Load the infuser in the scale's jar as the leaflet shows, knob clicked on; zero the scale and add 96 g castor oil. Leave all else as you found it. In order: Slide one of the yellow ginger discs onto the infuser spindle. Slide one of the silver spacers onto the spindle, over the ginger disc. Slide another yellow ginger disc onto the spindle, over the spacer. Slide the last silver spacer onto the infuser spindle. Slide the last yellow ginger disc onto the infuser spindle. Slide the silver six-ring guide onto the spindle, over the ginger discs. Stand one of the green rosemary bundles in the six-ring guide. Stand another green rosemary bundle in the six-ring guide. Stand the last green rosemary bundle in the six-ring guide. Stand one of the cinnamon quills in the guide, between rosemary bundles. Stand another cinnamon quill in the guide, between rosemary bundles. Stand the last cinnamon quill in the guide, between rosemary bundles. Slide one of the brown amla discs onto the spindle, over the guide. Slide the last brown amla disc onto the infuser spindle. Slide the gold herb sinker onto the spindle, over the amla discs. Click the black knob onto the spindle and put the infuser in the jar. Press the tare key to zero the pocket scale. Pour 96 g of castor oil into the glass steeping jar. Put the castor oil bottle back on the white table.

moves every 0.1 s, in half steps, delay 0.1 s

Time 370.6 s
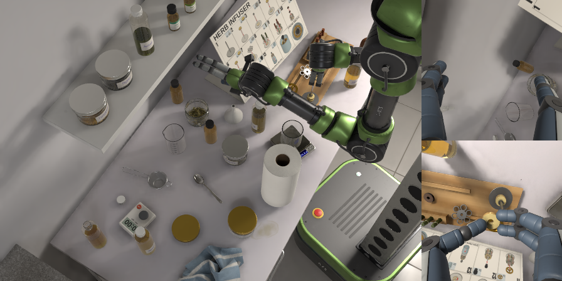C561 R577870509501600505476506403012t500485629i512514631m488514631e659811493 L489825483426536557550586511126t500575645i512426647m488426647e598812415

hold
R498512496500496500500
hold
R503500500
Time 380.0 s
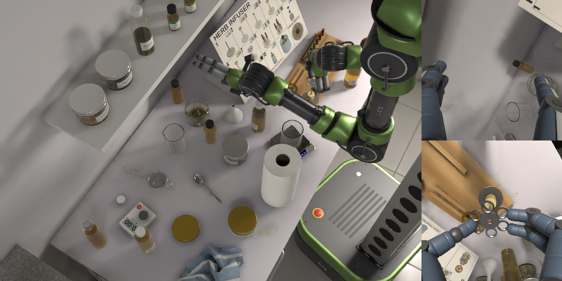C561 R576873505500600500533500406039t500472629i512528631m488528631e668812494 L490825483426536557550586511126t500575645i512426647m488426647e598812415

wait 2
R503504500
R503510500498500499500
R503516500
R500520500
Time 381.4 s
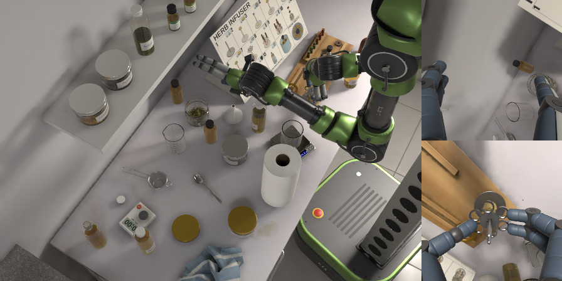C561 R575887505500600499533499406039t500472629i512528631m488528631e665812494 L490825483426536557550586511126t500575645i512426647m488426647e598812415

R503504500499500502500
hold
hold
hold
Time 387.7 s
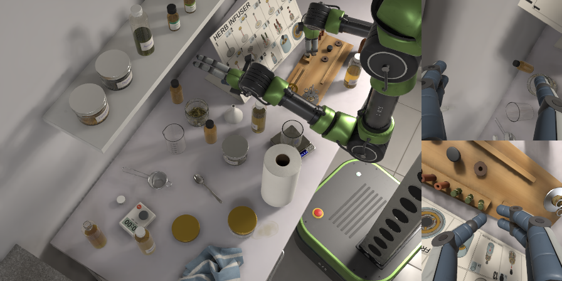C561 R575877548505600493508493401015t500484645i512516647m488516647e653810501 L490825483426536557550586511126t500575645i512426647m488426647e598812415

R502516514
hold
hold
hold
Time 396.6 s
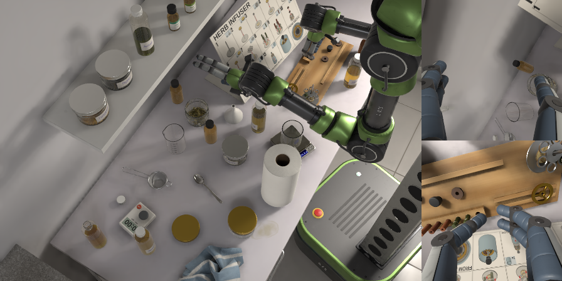C561 R578875543494600495436493423015t500484645i512516647m488515646e650809502 L490825483426536557550586511126t500575645i512426647m488426647e598812415

R516516556503546502500
R514524552503544502500
R512522541502536501500
R507516525502522501500
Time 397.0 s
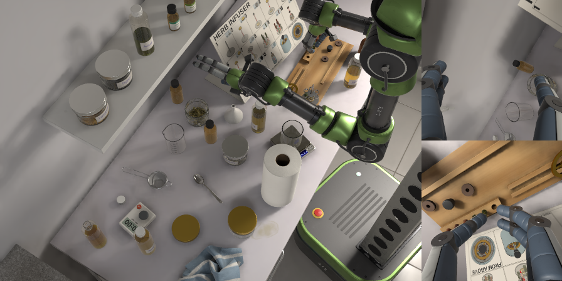C561 R580878552492600499418493443015t500484645i512516647m488515646e647808506 L490825483426536557550586511126t500575645i512426647m488426647e598812415

hold
hold
hold
R503504500
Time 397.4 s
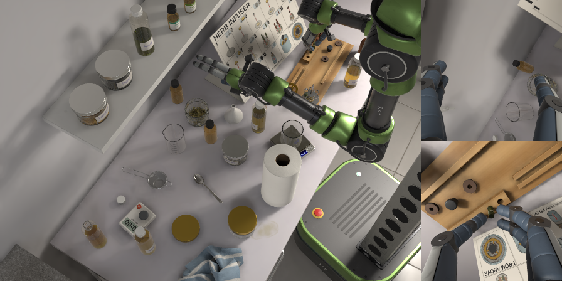C561 R581880555491600500413493451015t500484645i512516647m488515646e646807507 L490825483426536557550586511126t500575645i512426647m488426647e598812415

R502510501
R500516500
R499520502
R500522500
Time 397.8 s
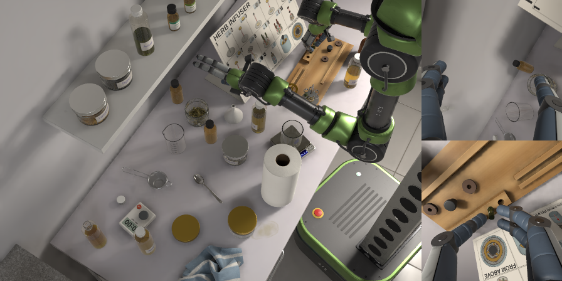C561 R581882556492600500413493451015t500484645i512516647m488515646e645807508 L490825483426536557550586511126t500575645i512426647m488426647e598812415

R503522500
R503516500
hold
hold
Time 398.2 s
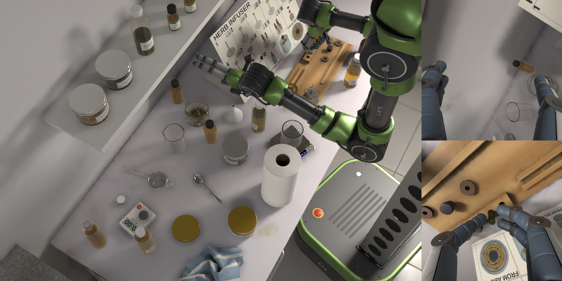C561 R580885556492600500413493451015t500484645i512516647m488515646e644807508 L490825483426536557550586511126t500575645i512426647m488426647e598812415

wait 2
Rt500504500i500494499m500496500
hold
Rt500504501i500495500m500496501
Rt500501500i500500501m500501500
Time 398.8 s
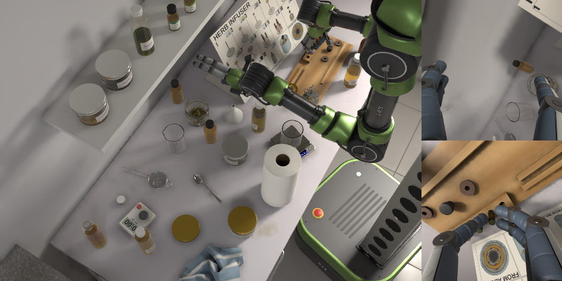C561 R580885556492600500413493451009t500486645i512512646m488513646e644807508 L490825483426536557550586511126t500575645i512426647m488426647e598812415

Rt500503498i500498499m500498499
Rt500504498i500497499m500497499
R501496498
R501490498t500502500
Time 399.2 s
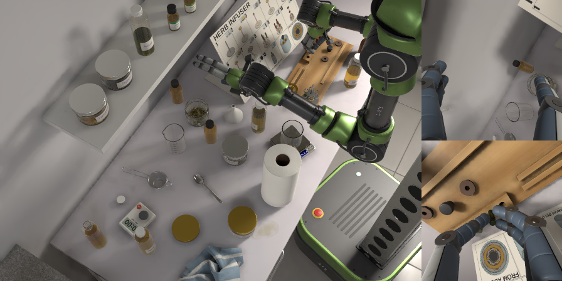C561 R580885556492600500413493451005t500489644i512509646m488512646e644807508 L490825483426536557550586511126t500575645i512426647m488426647e598812415

R501480498
R503468500m500497499
R503460482500492500500
R503456455500480500500
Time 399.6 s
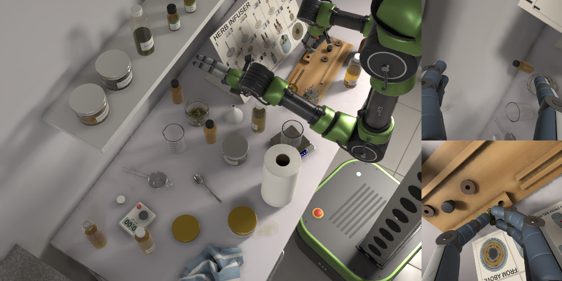C561 R580883556491600500413493451003t500489645i512508646m488512646e645807508 L490825483426536557550586511126t500575645i512426647m488426647e598812415

R503460424500466500500
R503466406500458500500
R504474399500454500500
R504478399500454500500
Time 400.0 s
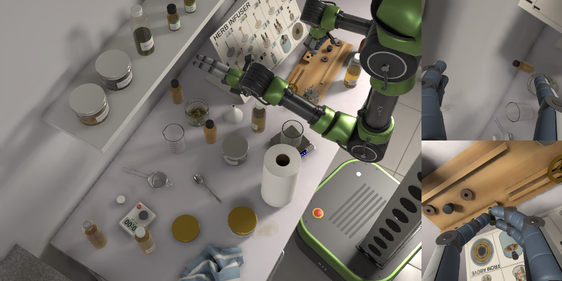C561 R581876546492600499422493438003t500489645i512508646m488512646e651809502 L490825483426536557550586511126t500575645i512426647m488426647e598812415

R502478398499454502500
R503478396497454500500
R503478396497454500500
R503478396500452500500
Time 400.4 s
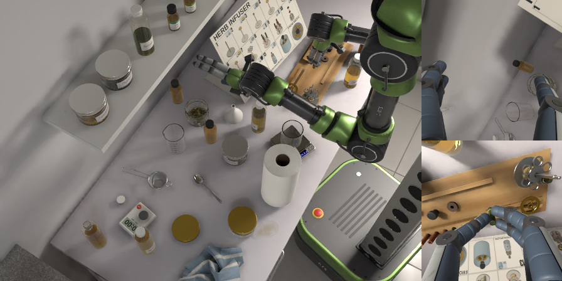C561 R581873529492600497440493420003t500489645i512508646m488512646e659811497 L490825483426536557550586511126t500575645i512426647m488426647e598812415

R505480397500452500500
R505482397500452500500
R504498409497458500500
R503526428497468500500
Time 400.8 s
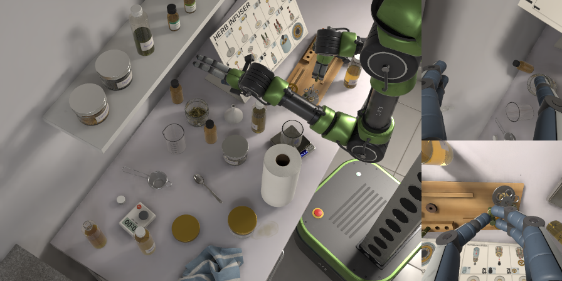C561 R581869512493600495464493407003t500489645i512508646m488512646e665812494 L490825483426536557550586511126t500575645i512426647m488426647e598812415

R501538454497480500500
R502530477
R501514491
hold
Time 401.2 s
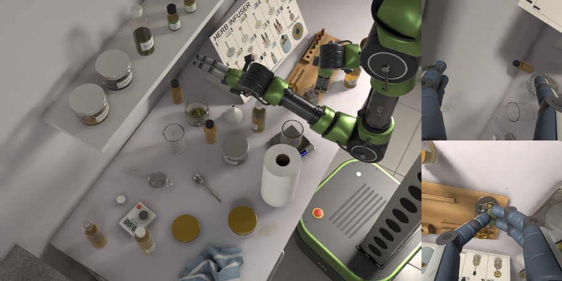C561 R581874503494600494478492403003t500489645i512508646m488512646e666812494 L489825483426536557550586511126t500575645i512426647m488426647e598812415

hold
hold
R503504500500500503500
R503508500
R503514500
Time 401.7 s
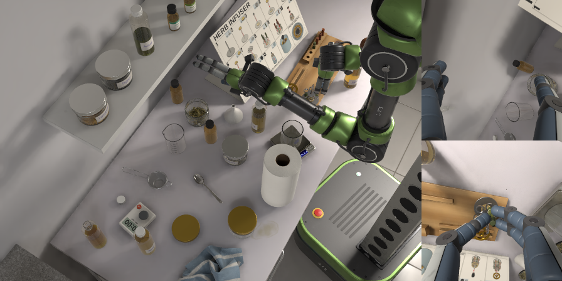C561 R581874503494600493478492403003t500489645i512508646m488512646e667812494 L490825483426536557550586511126t500575645i512426647m488426647e598812415

R503518500
R503522500
R503526500
R503530500
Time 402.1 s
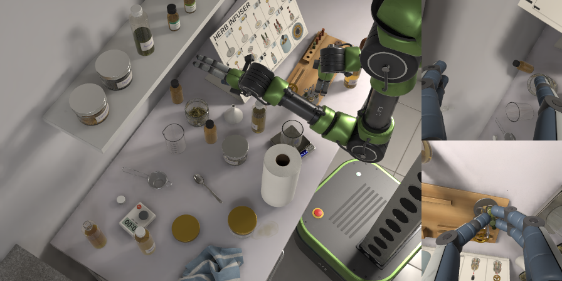C561 R581877503493600493479492403003t500489645i512508646m488512646e667812494 L490825483426536557550586511126t500575645i512426647m488426647e598812415

R503532500
R503524500
hold
hold
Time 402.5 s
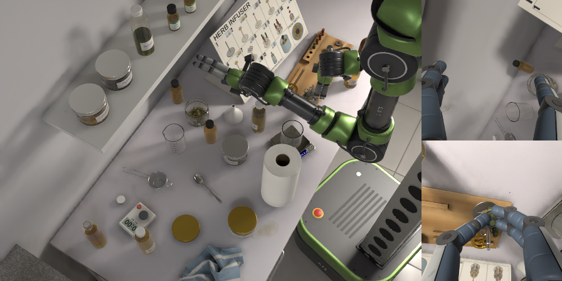C561 R581883503493600493479492403003t500489645i512508646m488512646e666812494 L490825483426536557550586511126t500575645i512426647m488426647e598812415

hold
Rt500501500
Rm500499500
Rt500499500i500501500m500501500
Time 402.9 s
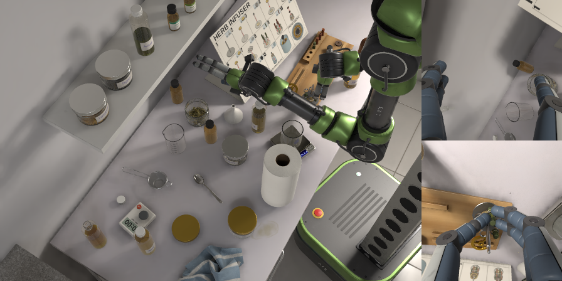C561 R581883503493600493479492403003t500489645i512508646m488512646e666812494 L490825483426536557550586511126t500575645i512426647m488426647e598812415

Rt500498500i500503500m500502500
Rt500496500i500504500m500504500
Ri500504500
Rt500497500i500504500m500502500
